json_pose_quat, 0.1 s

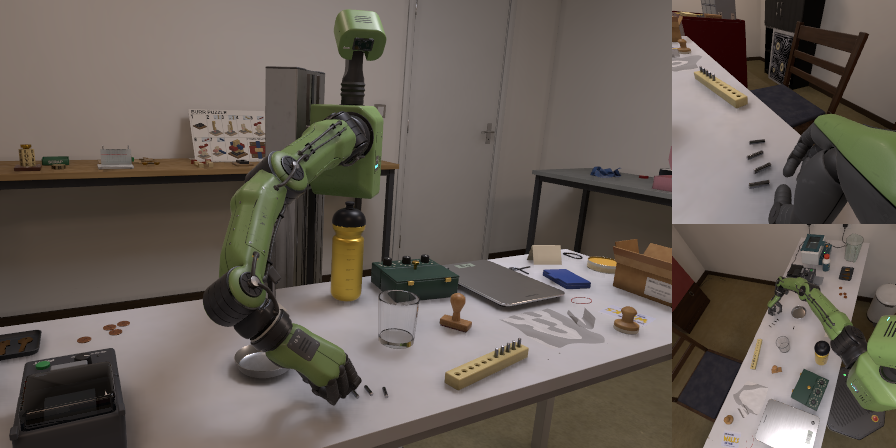R 214 -677 761, 9 44 -89, 98 -17 1, 4, tips 18 33 106, 18 61 108, 7 43 74, -10 40 66. Base. Camera 403 -1352 1196, -27 93 -24, 96 28 4
{"arm": {"position": [0.214, -0.677, 0.761], "rotation": [0.146, -0.745, -0.626, -0.181], "gripper": 0.004, "thumb": [0.018, 0.033, 0.106], "index": [0.018, 0.061, 0.108], "middle": [0.007, 0.043, 0.074], "ring": [-0.010, 0.040, 0.066]}, "base": [0.000, 0.000, 0.000]}

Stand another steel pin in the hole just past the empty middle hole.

{"arm": {"position": [0.217, -0.668, 0.757], "rotation": [0.153, -0.742, -0.624, -0.191], "thumb": [0.017, 0.033, 0.106], "index": [0.018, 0.060, 0.108]}}
